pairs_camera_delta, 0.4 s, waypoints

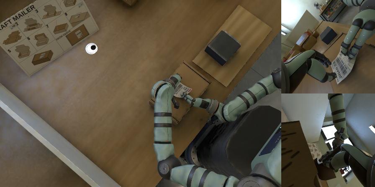R 197 11 1342, -68 -44 58, -61 -10 -79, 0, tips 12 37 104, 18 41 105, 3 42 104. L 149 -41 1353, -3 19 98, -59 79 -17, 27, tips 13 -20 104, 17 -59 105, 4 -59 105. Base. Camera 1422, 0 -21 -98

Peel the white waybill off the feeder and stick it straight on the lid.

R: position x=+2 y=-1 z=+1 rotation rx=-0.1 ry=-0.3 rz=-1.8 grip=+1 thumb thumb_x=+10 thumb_y=+16 thumb_z=-8 index index_x=-1 index_y=-14 index_z=-6 middle middle_x=+1 middle_y=-4 middle_z=-2 | L: position x=+1 y=-2 z=+4 grip=-1 thumb thumb_x=+0 thumb_y=+0 thumb_z=+0 index index_x=+0 index_y=+1 index_z=+0 middle middle_x=+0 middle_y=+0 middle_z=+0 | base forward=+0 left=+0 turn_left=+0.0
